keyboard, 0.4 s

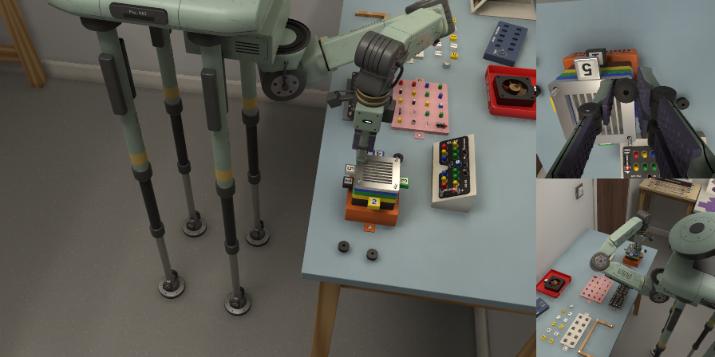R 194 891 826, 0 100 0, 24 0 97, 22. Base. Camera 1025, 0 77 64, 100 0 0

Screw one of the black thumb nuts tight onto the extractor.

> e51 x6
